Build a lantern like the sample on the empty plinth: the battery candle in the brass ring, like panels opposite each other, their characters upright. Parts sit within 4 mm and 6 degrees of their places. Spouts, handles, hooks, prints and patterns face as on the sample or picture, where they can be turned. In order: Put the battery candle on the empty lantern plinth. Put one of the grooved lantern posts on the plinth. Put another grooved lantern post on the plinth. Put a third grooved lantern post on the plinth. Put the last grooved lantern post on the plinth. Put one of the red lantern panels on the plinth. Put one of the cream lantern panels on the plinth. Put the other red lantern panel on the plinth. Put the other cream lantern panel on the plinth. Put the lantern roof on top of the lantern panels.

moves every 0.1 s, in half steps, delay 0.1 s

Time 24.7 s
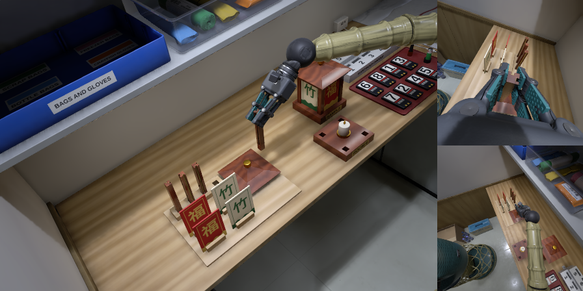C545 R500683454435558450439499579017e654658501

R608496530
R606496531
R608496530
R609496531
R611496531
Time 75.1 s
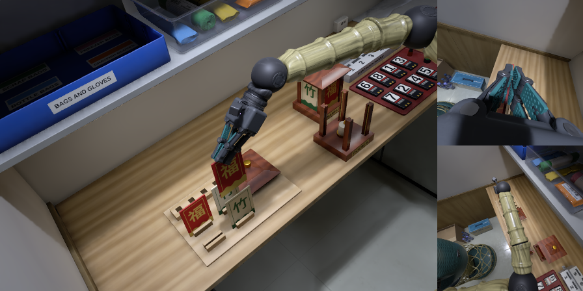C545 R474666402441564450439504579003e619643485

R594496561502500499500
R594496561
R592496562500498500500
R593496564
R593496564502498499500
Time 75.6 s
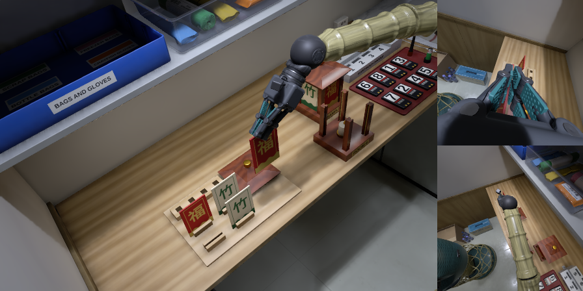C545 R502664421440563451439503579003e646646497

R595494563
R594494561
R594496561500500500500
R592496562
R593496564500498500500
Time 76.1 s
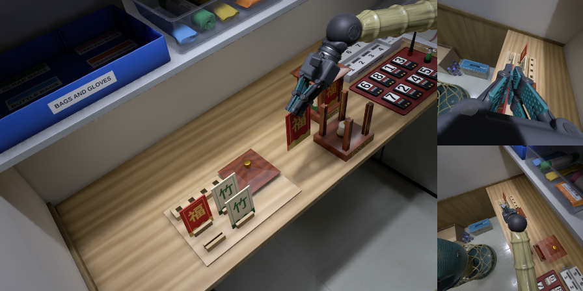C545 R527662437440564452438502579003e674651502

R595496563502498499500
R593496564
R592494562
R592494562500498500500
R592496562
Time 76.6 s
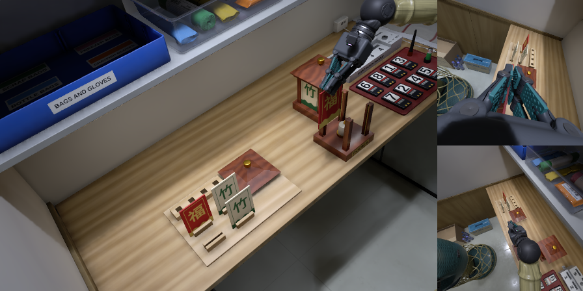C545 R552660454440564452438501579003e701657501

R592498562503500501500
R590504561
R582514554
R550530534
R519544515e523526493
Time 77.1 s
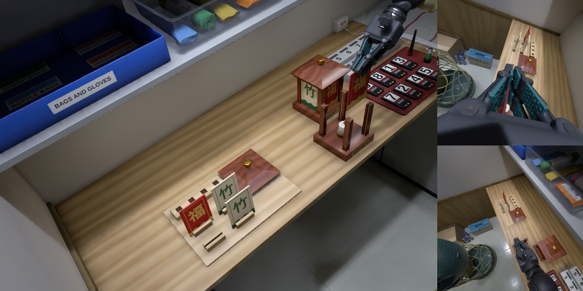C545 R576660470439564453438499579003e726662495

R501542502
R497528499
R501512497
hold
hold
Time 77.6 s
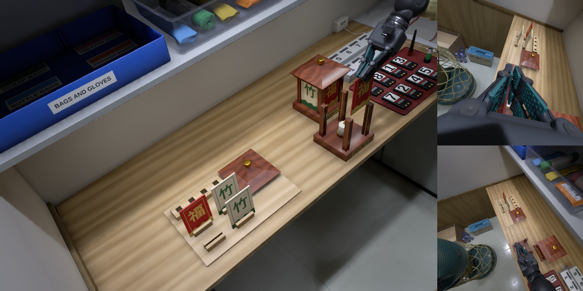C545 R579669472439564453438499578003e729666494

R498500501
hold
hold
R499502498
R498506496
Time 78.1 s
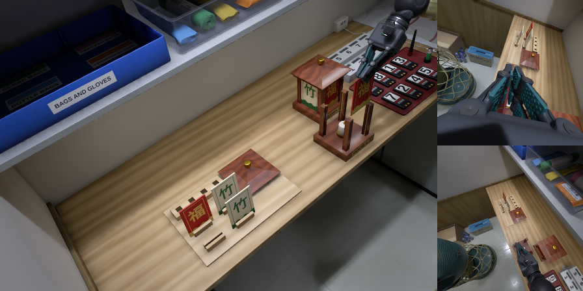C545 R579669472439564453438499578003e729666494

R500510496
R501510497
R501510497
R499510498
R499510498
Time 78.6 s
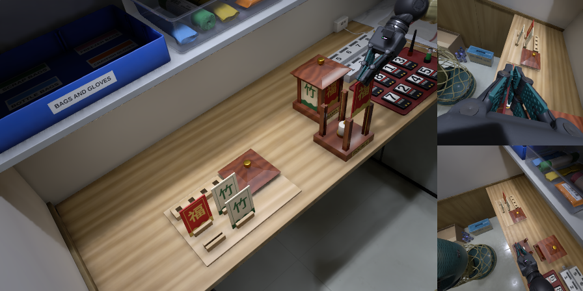C545 R579672472439564453438499578003e730667493

R499506498
hold
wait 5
R496498497
hold
R499500498
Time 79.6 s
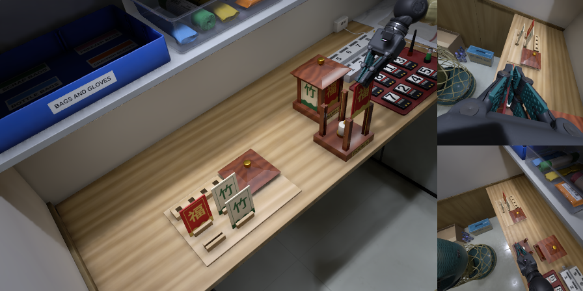C545 R579673472439564453438499578003e730667493

hold
R500504500
R499516498
R499534498
R499556498
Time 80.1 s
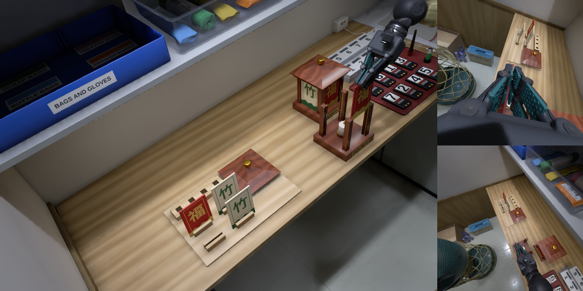C545 R579675472439564453438499579003e730668493

R500572500
R500580500
R500580500
R499580498
R499568498
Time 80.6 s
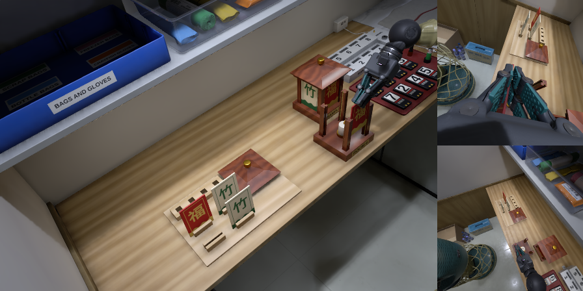C545 R579695472439564452438499578003e733673492

R499552498
R499534498
R499522498e499514498
R499514498
hold
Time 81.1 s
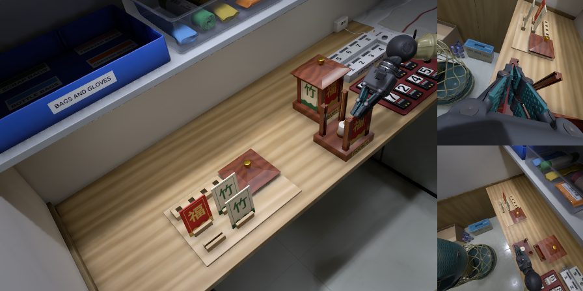C545 R579706472439564453438499579003e734677492

hold
R497502499500500500514
hold
hold
hold
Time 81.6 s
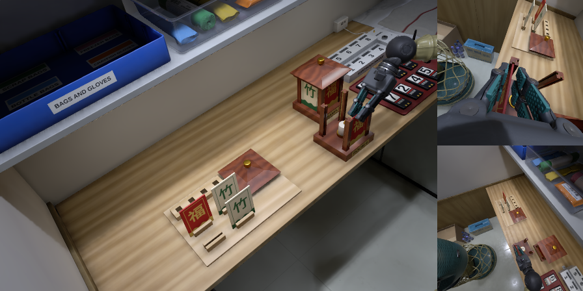C545 R578707472439564453438499579020e734678492

hold
hold
R500484500500500500503
R496468497500500500510
R480450485
R456442473
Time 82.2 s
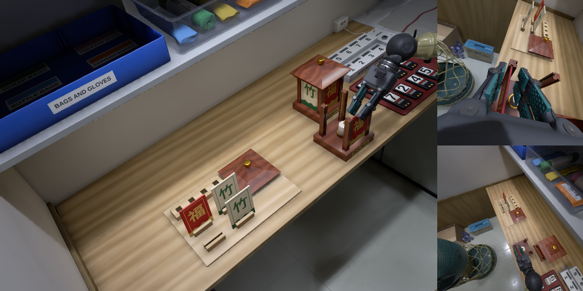C545 R578703472439564453438499579030e734677492

R431462458499500498500
R414488446
R407502441
R405502442498502501500e395494527
R404502440e393496523
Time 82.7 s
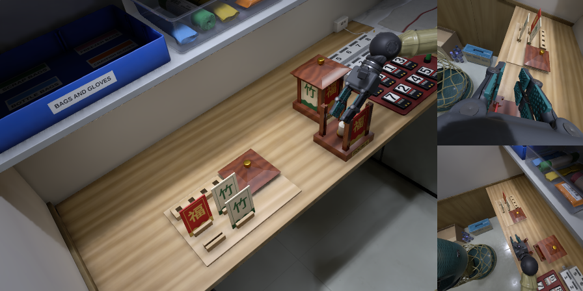C545 R560696460440564452438501578030e714672499

R406504439499500498500
R407502441
R407504441498500501500
R405502442
R406502444
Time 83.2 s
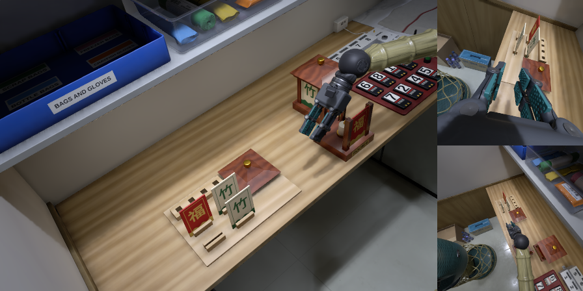C545 R537697446441564451438502578030e685669504

R405502442500502500500
R407502441
R407504441498500501500
R405504442497500499500
R406504444e395498476
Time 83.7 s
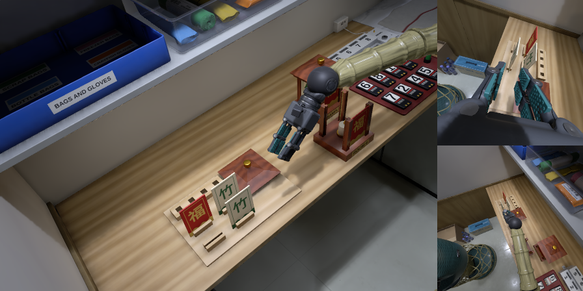C545 R510697429441564450438504578030e656665502

R407502441500500500503
R412512443
R421520447
R446524462
R469520477
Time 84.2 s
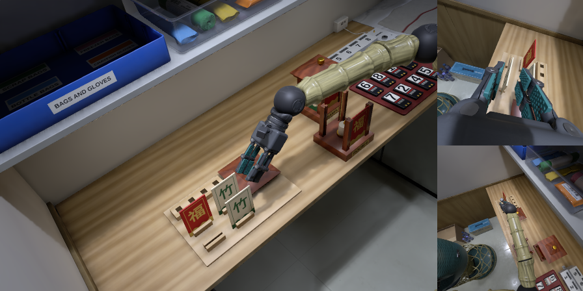C545 R486700414442564449437505578033e629665494

R488512493
R497504499
hold
hold
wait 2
R502500499
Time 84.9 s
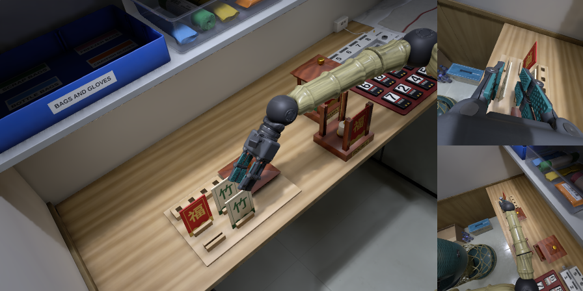C545 R482703411442564450438505578033e624666492

hold
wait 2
R494510496
R488520493500502500500
R479534484
R473542477499502498500
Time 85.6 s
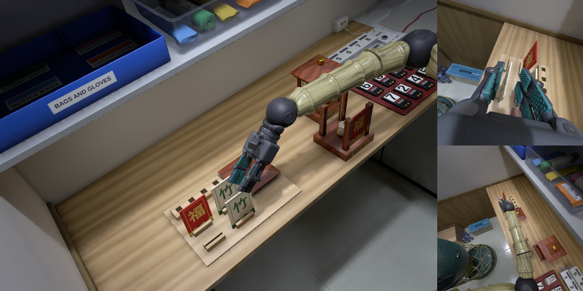C545 R481705410441564450438505578033e623666492

R476538478
R481522485
R491510491
hold
hold
